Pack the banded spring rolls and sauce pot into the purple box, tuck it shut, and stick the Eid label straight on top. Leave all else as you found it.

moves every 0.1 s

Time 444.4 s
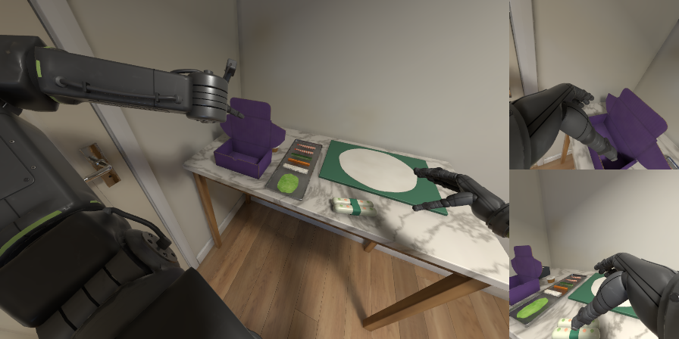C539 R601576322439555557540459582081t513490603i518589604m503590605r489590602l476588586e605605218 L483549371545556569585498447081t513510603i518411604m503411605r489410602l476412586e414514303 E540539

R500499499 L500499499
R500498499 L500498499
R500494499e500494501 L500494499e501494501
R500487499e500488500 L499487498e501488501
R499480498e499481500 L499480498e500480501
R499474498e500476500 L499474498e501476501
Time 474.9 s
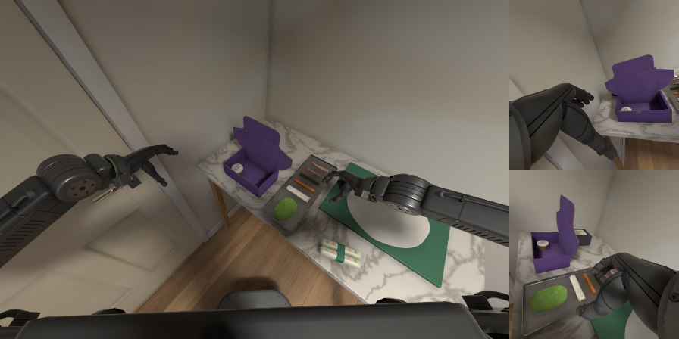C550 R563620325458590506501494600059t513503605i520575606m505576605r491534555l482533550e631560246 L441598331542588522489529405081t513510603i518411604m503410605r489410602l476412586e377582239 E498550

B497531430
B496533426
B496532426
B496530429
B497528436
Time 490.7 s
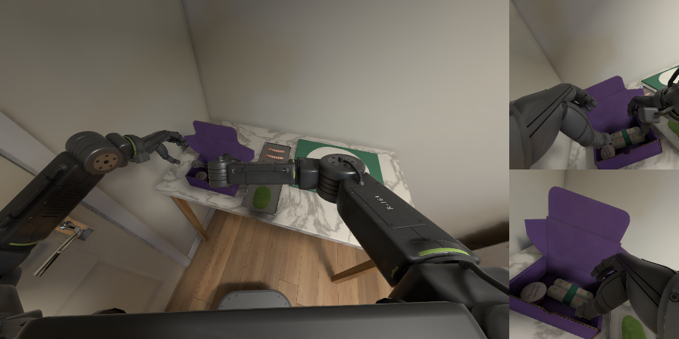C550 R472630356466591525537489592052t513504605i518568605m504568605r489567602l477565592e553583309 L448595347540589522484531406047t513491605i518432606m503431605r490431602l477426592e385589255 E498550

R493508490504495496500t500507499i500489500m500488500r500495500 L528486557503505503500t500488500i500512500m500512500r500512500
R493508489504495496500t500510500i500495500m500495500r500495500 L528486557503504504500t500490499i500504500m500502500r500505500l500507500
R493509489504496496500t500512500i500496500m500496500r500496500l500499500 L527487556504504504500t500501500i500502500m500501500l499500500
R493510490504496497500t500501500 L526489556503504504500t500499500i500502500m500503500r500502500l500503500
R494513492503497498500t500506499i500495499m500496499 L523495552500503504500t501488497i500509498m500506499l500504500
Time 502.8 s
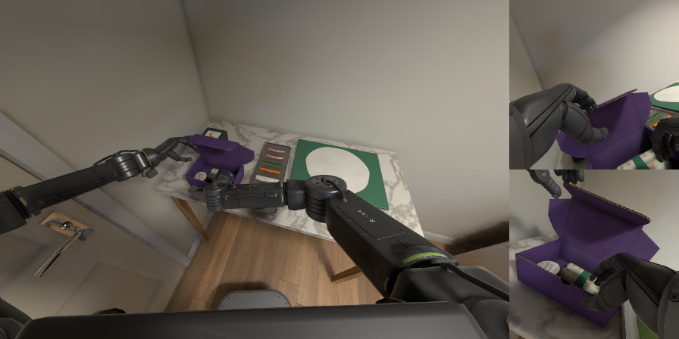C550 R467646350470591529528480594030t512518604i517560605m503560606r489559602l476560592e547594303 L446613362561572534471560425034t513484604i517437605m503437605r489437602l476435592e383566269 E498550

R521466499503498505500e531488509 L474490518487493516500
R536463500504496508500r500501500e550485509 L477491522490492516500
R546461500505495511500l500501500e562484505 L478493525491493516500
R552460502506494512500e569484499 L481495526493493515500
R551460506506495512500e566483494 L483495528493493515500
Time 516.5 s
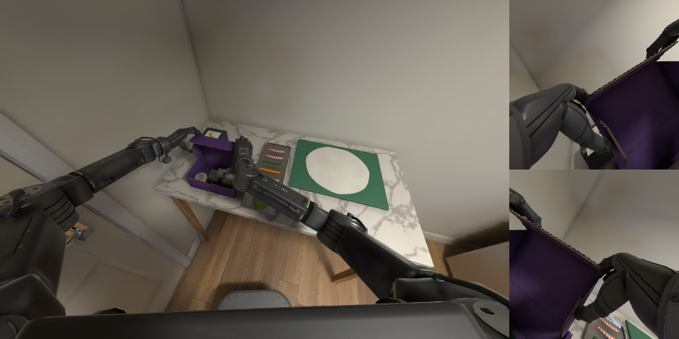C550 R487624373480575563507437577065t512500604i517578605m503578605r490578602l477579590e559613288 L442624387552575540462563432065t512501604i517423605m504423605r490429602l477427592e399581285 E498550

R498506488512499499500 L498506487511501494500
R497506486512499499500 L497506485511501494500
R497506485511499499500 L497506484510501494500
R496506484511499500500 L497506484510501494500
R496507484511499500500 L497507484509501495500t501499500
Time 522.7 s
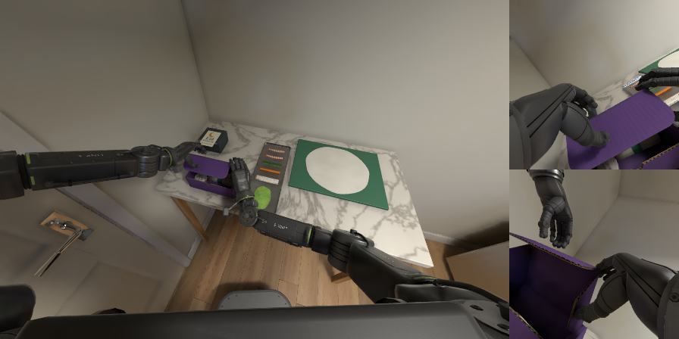C550 R482633358467539586496408540067t512500604i518579606m503579605r490579602l477580590e564619279 L453620361535590524474534410045t513490604i517432605m503432605r490432602l477430592e389552281 E498550

L501510504500502500500
Rt501499500 L501512505500502500500
L501512505500502500500
Rt501499500 L501511504
Ri500499499 L501510503t499499500
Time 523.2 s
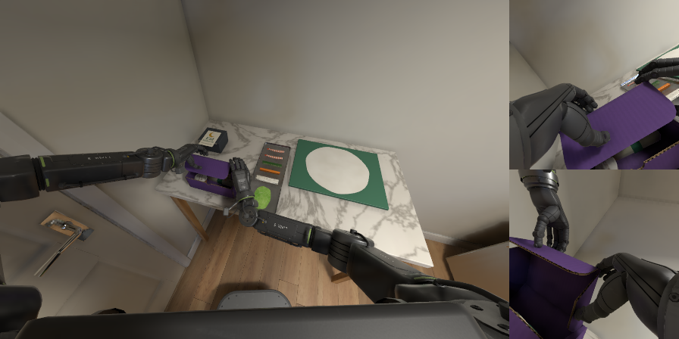C550 R482633358467539586496408540067t512499604i518579606m503580605r490580602l477579590e564619279 L453625363536590523472534410045t513489604i517432605m503432605r490432602l477430592e390556282 E498550

L501509502
L502509502
Rt501499500i500501500 L502509502
L502510501
R502498498499500501500 L502510501501500500500
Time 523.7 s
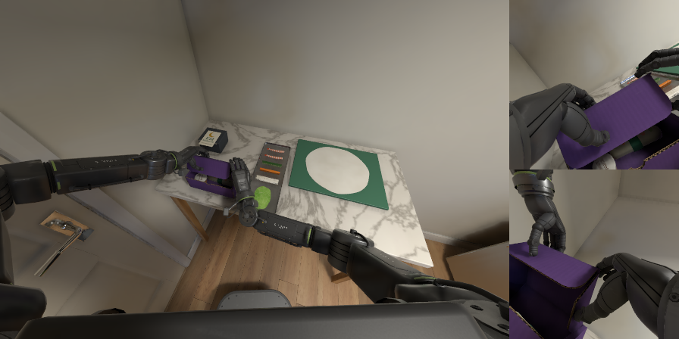C550 R482633358467539586496408540068t512498604i518579605m503580605r490580602l477579590e564619279 L453629364536590523472534410044t513489604i517432605m503432605r490431602l477430592e391560283 E498550

R505497496t502500501 L502510501
R510494491498501502500t502501501 L502509500502500500500m500501500
R515490486497501503500 L502508500503500499500t499500500
R520487482495501504500t500502500 L501509499504500499500r500501499
R523484480494501504500 L501509498504500498500
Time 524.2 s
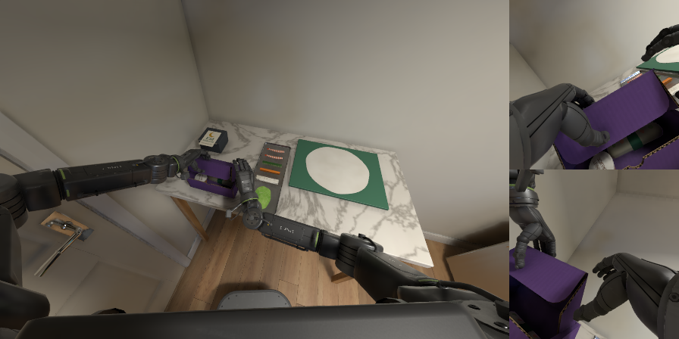C550 R486631354467541585499410543069t514498605i518579605m503580605r490580602l477579590e570620275 L454633365537590525472536411045t513489604i517432605m503432605r490431602l477430592e391567282 E498550

R524482478492500503500 L502509497506501498500r499501500
R524480478490500502500 L501510496507500497500m500502500
R523478478489500501500 L501511495509500497500t499499501
R522478479489501501500e526493493 L499511495510500497500
R517482483492500501500 L500511495510500497500
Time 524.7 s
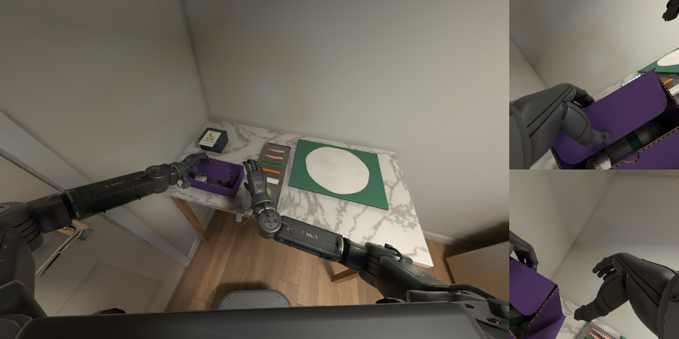C550 R496623345466552578502417556067t513499605i518579605m503580605r490580602l477579590e583620270 L454637364540585533472546416046t512491605i517432605m503432605r489432602l477430592e390581275 E498550

R512488488494500500500 L499511495509500497500t500497500r501501500
R506494494 L500511496509499497500
L499511495508499497500
R501499499 L498510496506499498500m500502501r500502500
L498507497504499499500t501497500
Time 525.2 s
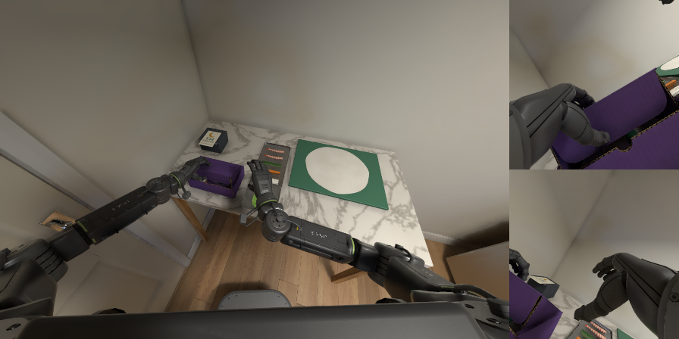C550 R500619341466557574502421562067t513499605i518579605m503580605r490580602l477579590e586618269 L453642363544578545475558423046t512490605i517432605m504432605r490431602l477430592e394598264 E498550

L499504498
Lt500496499
hold
Lt500496499m499503499
hold
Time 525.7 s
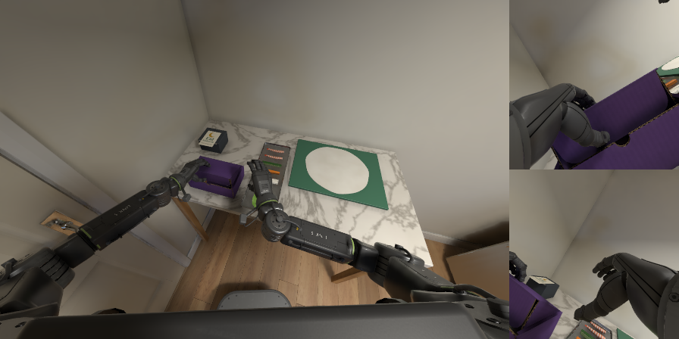C550 R500619341466557575503421562067t513499605i518579605m503580605r490580602l477579590e586618269 L453643362543577547475560424045t512490604i517432605m503431605r490431602l477430592e395601262 E498550

Lr500503500
hold
Lt500496500
Lm499504500
R500500500
hold
Lt501495500m500504499r500503500
hold
R500499499 Lr499504500
Lt501500500i500495500m500499500r499499500l500495500
L501499499497500500500t500504500i500493500m500496500r499495500l500494499
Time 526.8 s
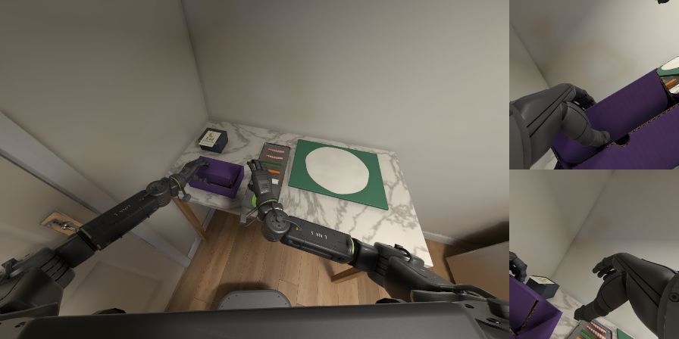C550 R499619341466557575503421562067t513499605i518579605m503580605r490580602l477579590e586618269 L453643362543577547475560424047t513490604i517430605m503431605r489431602l477427592e395601262 E498550

L501498498494501501500t500505500m500495500r500494500
L501497496489501503500t500505500m500495500r500495500l500498499
L500496494486500505500
L497497492483499506500t501503500e487434537
L495499491483499506500e494440533
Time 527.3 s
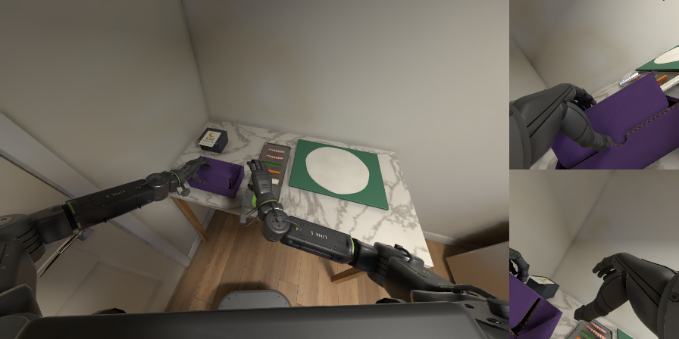C550 R499619341466557575503421562067t513499605i518579605m503580605r490580602l477579590e586618269 L453641360539586532472544415060t513497604i517425605m503423605r489423602l478426592e389583272 E498550

L495503491485500505500t500501500r501502500e500454526
L495506492489500504500t500499500m500503500e503470518
L496510493492500503500m500504500r500504500
L497511494494500502500m500505500r500504500
L499512495495500502500
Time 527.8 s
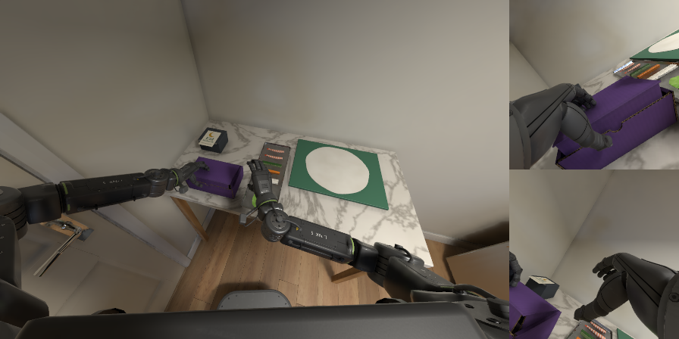C550 R499619341466557575503421562067t513499605i518579605m503580605r490580602l477579590e586618269 L451645357535592519471530409059t513496604i517425605m504423605r490424602l478426592e389570279 E498550

L500511496496500501500m500505500r500504500
L501510497497500501500
L501509497m499505500
L501507498498500501500
Lr499502500
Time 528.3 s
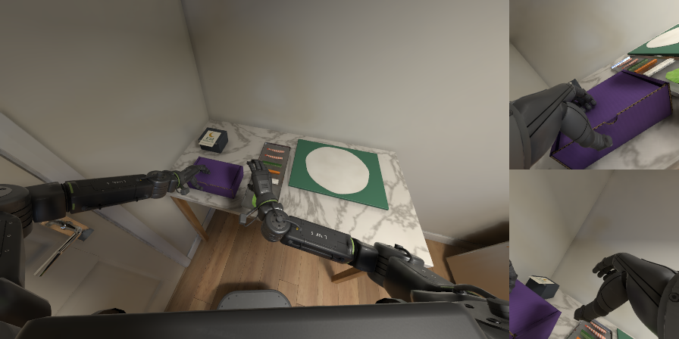C550 R499619341466557575503421562067t513499605i518579605m503580605r490580602l477579590e586618269 L451648356534593517471527408058t513496604i517425605m503425605r490426602l478426592e391571281 E498550

hold
hold
L501499501501500499500
L501492503503500499500
L503480507507499497500r499501501
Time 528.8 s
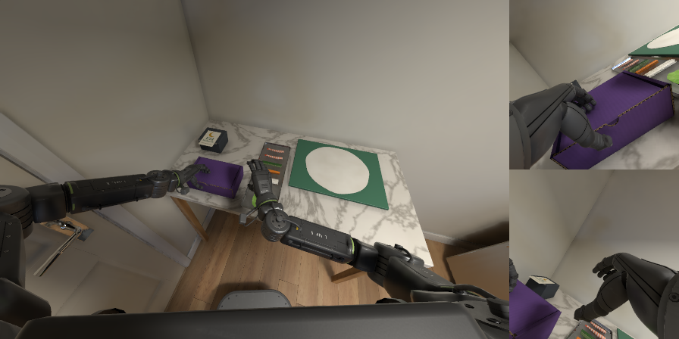C550 R499619341466557575502421562067t513499605i518579605m503580605r490580602l477579590e586618269 L451647357534592519471529409057t513496604i517425605m503428605r489427602l478426592e391571280 E498550

L504468511511499496500m500499500r500499500
L505461513514499496500m500497500r501498500
L505460514515499496500
L505467512512499496500
L504477508509499497500
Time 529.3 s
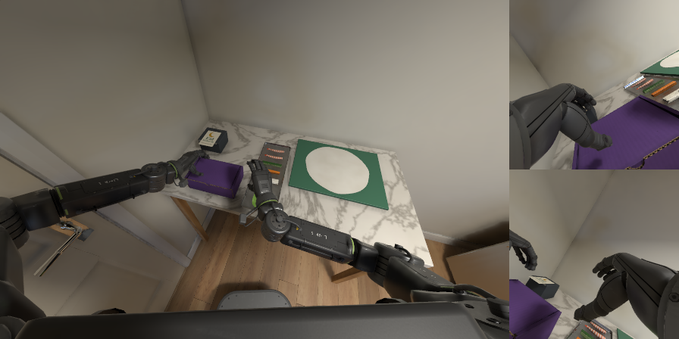C550 R499619341466557575502421562067t513499605i518579605m503580605r490580602l477579590e586618269 L453632364539585536475547416058t513496604i517425605m503426605r490425602l478426592e388574276 E498550

L502487504
hold
hold
hold
L501499499 B501500500
B508499500
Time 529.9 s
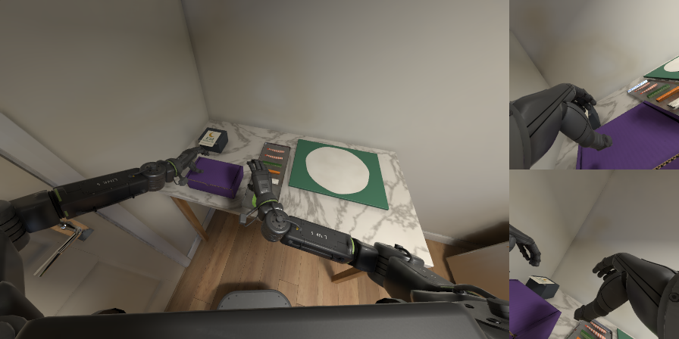C550 R499619341466557575502421562067t513499605i518579605m503580605r490580602l477579590e586618269 L453630364540583538475550417058t513496604i517425605m503426605r490425602l478426592e388575275 E498550

B520497500
B533496500
B541495500
B542494500
B537495501
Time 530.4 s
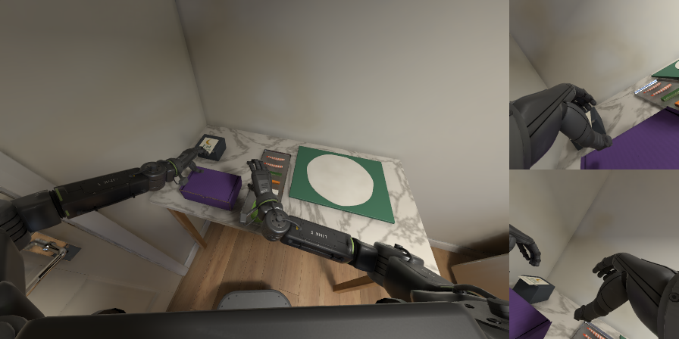C550 R500619341466558574502421562067t513499605i518579605m503580605r490580602l477579590e586618268 L453630364540583538475550417058t513496604i517425605m503426605r490425602l478426592e388575274 E498550

B526497501
B512499500
hold
hold
hold
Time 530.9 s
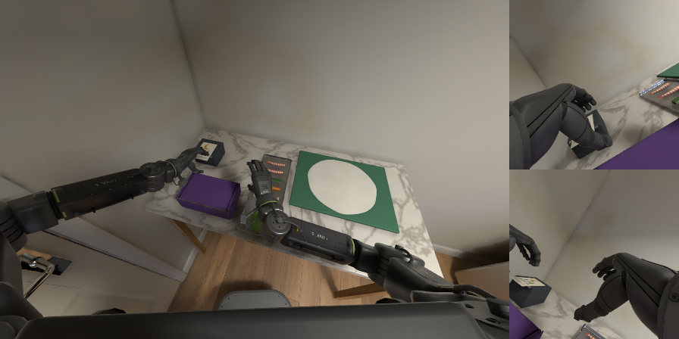C550 R500619340466557575502421561067t513499605i518579605m503580605r490580602l477579590e586618269 L453629364540583539475550417058t513496604i517425605m503426605r490425602l478426592e388575275 E498550

hold
hold
hold
hold
hold
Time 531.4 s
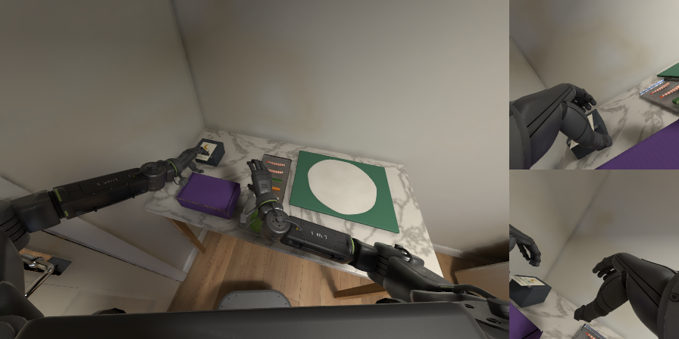C550 R499619340466557574503421562067t513499605i518579605m503580605r490580602l477579590e586618268 L453630364540583538475550417058t513496604i517425605m503426605r490425602l478426592e388575274 E498550

hold
hold
hold
L496499500502500499500t499497500i500503500m501502500r500502500l499501500
L490498501505500499500t499492500i500508500m501508500r500508500l499506500
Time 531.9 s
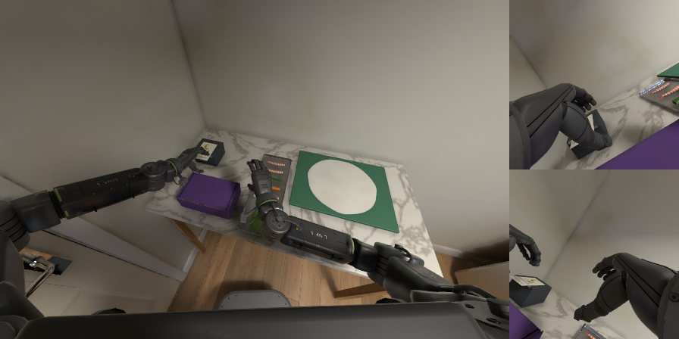C550 R499619341466557575502421562067t513499605i518579605m503580605r490580602l477579590e586618269 L453630364540583538475550417058t513496604i517425605m503426605r490425602l478426592e388575274 E498550

L482498503509500498500t500488500i500513500m500512500r500512500l499510500
L476498504512500497500t500496500i500505500m500505500r500506500l500504499
L470501507514500496500t500499500m500499500r500505500l500503499
L464505509516500496500t500498500i500503500m500503500r500503500
L463514512515498497500t500496500i500505500m500505500r500504500l500503500
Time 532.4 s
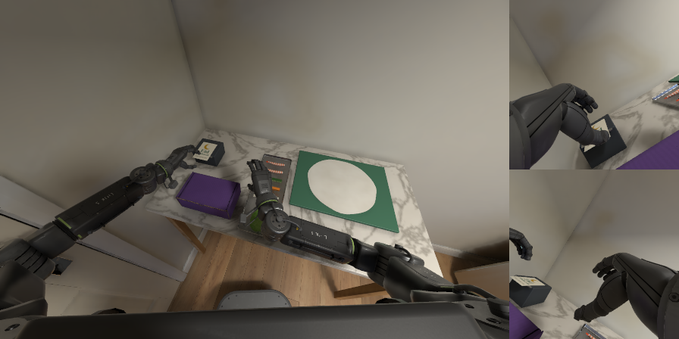C550 R500619341466557575502421562067t513499605i518579605m503580605r490580602l477579590e586618269 L443629368545573551477565428041t513488605i517435605m503434605r490436602l477435592e392596262 E498550

L472524516512498497500t500495500
L487528518507498498500t500498500i500501500m500501500
L499525516t500498500i500501500
L504517512m500501500
hold
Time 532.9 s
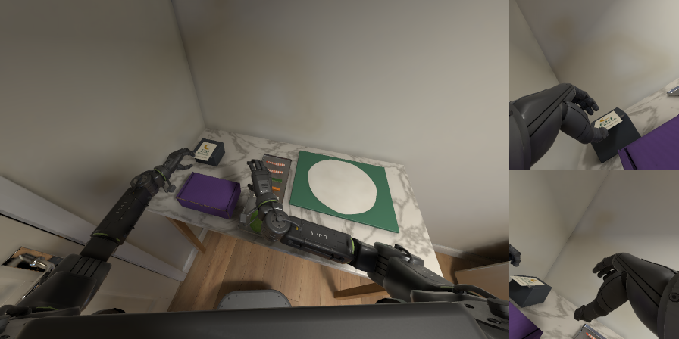C550 R499619341466557575502421562067t513499605i518579605m503580605r490580602l477579590e586618269 L436638375546566560480573435032t513483605i517439605m503438605r490439602l477437592e408613263 E498550

Lt500499500
L501499499
hold
hold
L503504504
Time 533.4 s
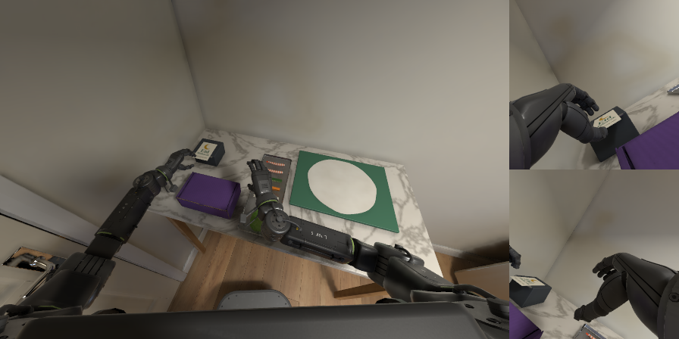C550 R499619341466557575502421562067t513499605i518579605m503580605r490580602l477579590e586618269 L436639376545566560480573434030t513482605i517440605m503439605r490439602l477437592e409613264 E498550

L504508510
L506514519
L508518525
L509516526
L509512522
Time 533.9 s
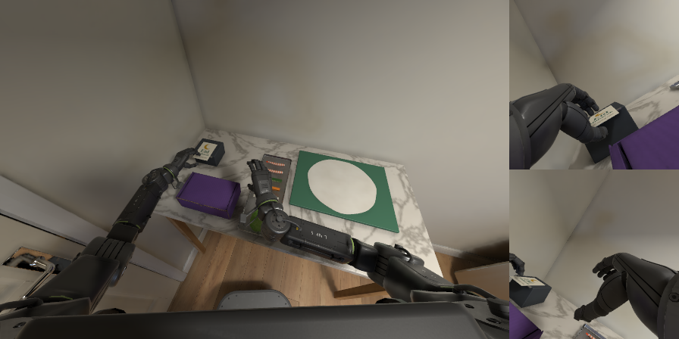C550 R499619341466557575503421562067t513499605i518579605m503580605r490580602l477579590e586618269 L439646385546566560480573435030t513482605i517440605m503439605r490439602l477437592e418613274 E498550

L506507515
L504503509
L502501504
hold
hold
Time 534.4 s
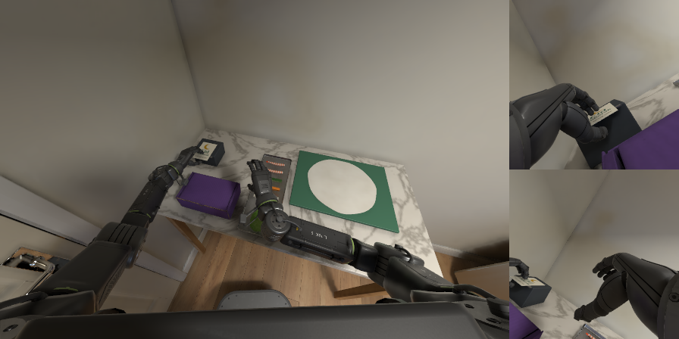C550 R499619340466557575503421562067t513499605i518579605m503580605r490580602l477579590e586618269 L440648389545566560480573435030t513482605i517440605m503439605r490439602l477437592e423610281 E498550

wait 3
L500498498
hold
hold
L500499499
hold
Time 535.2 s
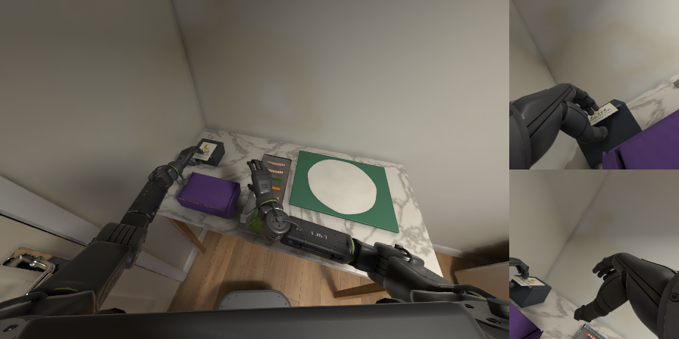C550 R499619340466557575503421562067t513499605i518579605m503580605r490580602l477579590e586618269 L440648389545566560480573434030t513482605i517440605m503439605r490439602l477437592e423610280 E498550

hold
hold
Lt500495500i500505500m500505500r500505500l500505500
hold
Lt500495500i500505500m500505500r500505500
Lt500495500i500505500m500505500r500505500l500505500
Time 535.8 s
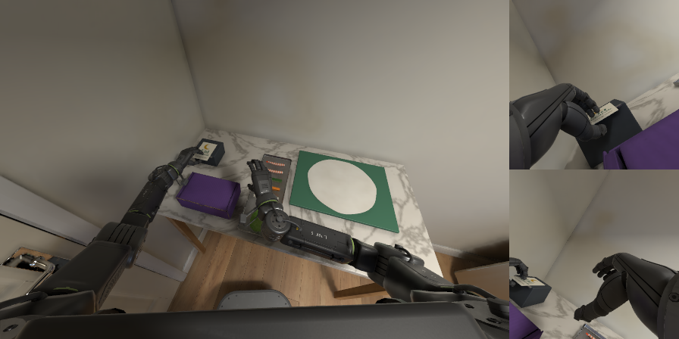C550 R499619340466557575503421562067t513499605i518579605m503580605r490580602l477579590e586618269 L440648389545566560480573434021t513478605i517444605m503444605r490444602l477441592e423610281 E498550

Lt500496500i500505500m500505500r500505500l500505500
Lt500496500i500505500m500505500r500505500l500505500
Lt500495500i500505500m500505500r500505500l500505500
Lt500495500i500505500m500501500r500505500l500505500
Lt500495500i500505500r500503500l500505500
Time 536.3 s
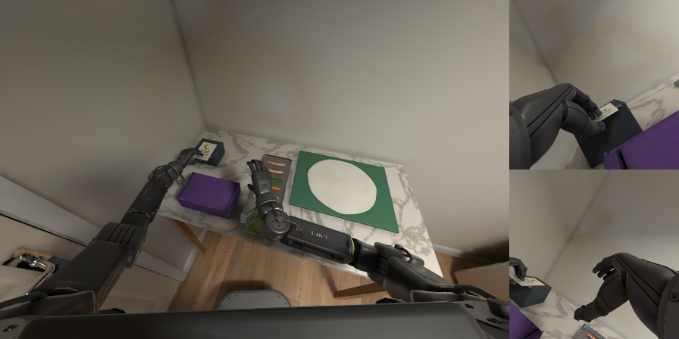C550 R499619340466557575503421562067t513499605i518579605m503580605r490580602l477579590e586618269 L440648389545566560480573435010t513473605i517451605m503449606r490450602l477448592e423610281 E498550

Lt500499499i500506500m500500499r500500499l500505500
Lt500497499i500503500m500502499r500502499l500505500
Lt501490497i500503498m500503499r500503499
Lr500501500
Ll500501500
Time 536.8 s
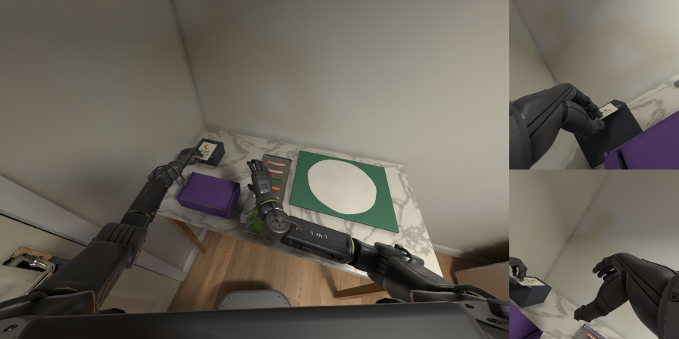C550 R499619341466557575503421562067t513499605i518579605m503580605r490580602l477579590e586618269 L440648389545566560480573435006t513471605i517455605m503450605r490450603l477455592e423610281 E498550

L501500500500500500500t500493498i500504499m500504499r500503499
L501500500t500494498i500505498m500505498
Lt500493498i500506498
L501500500t500492497m500505498r500503499
Lt500491497i499506498
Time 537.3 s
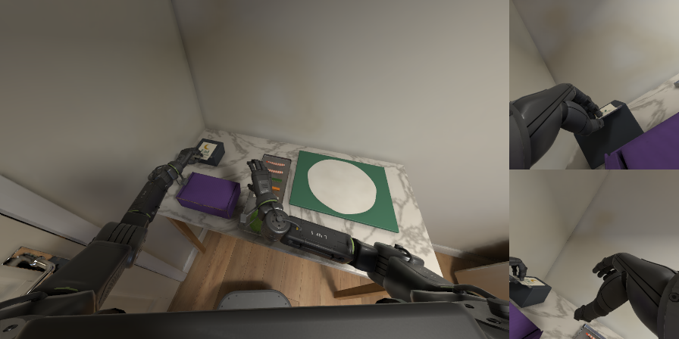C550 R499619341466557575503421562067t513499605i518579605m503580605r490580602l477579590e586618269 L440647390545566560480573435003t513468604i518455605m503450605r489451602l477456592e423610281 E498550

L501499500t501490496i499506497
Lt501489497i499507497m501506498r500503499
Lt501489496i499508496r501504499
L501499499t501489496i499509496m500506497
L501499499t501488495m500506497l500501500
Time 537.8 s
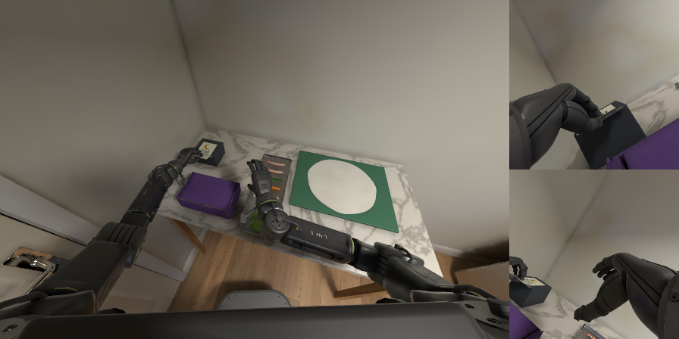C550 R499619341466557575503421562067t513499605i518579605m503580605r490580602l477579590e586618269 L440647390545566560480573435000t513465603i517456604m504452605r490452602l477456592e423610281 E498550

L501499499
L500499499r500503499l500502499
L500498499
L500495500
L501491501
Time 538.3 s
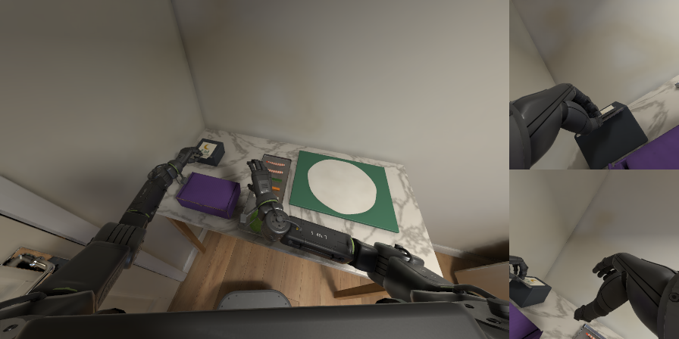C550 R499619341466557575503421562067t513499605i518579605m503580605r490580602l477579590e586618269 L440646390545566560480573435000t513465603i517456604m504454604r490453602l477457591e422610280 E498550

L501485502
L502479503m500502500l501501500
L502474505t501494498i500506498m500501500l500499500
L503470507t501493498i500507498l500499500
L503467509t501495498i500506498
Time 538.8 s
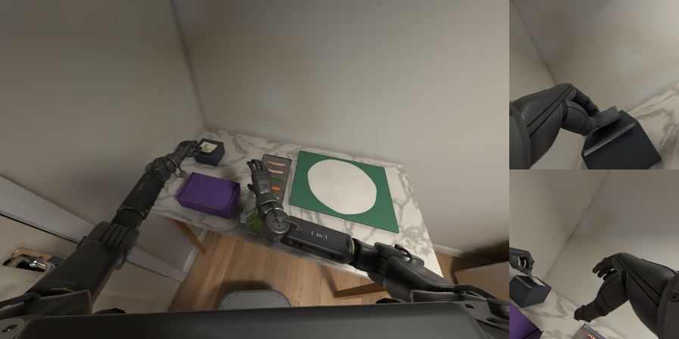C550 R499619340466557575503421562067t513499605i518579605m503580605r490580602l477579590e586618269 L441637392545566560480573435000t513464603i517456605m504454604r490455601l477457591e418608280 E498550

L504464510t501494498i500507497
L504462508m500502499
L503464506
L502472503
L501481501t501492497i499507497
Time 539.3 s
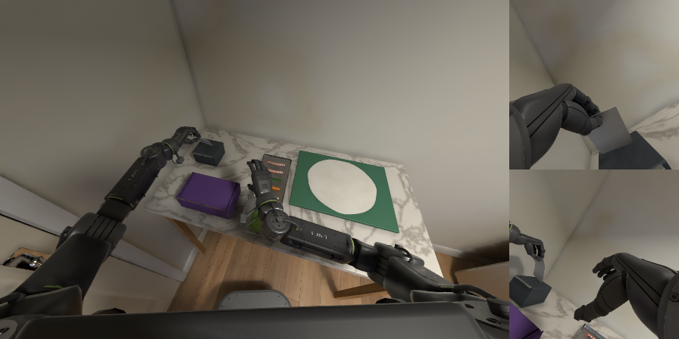C550 R499619340466557575503421562067t513499605i518579605m503580605r490580602l477579590e586618269 L442623396545566560480573435000t513465603i518457605m504454604r490455601l477457591e412602282 E498550

Lt501494498i499506498
hold
hold
L501499499
hold
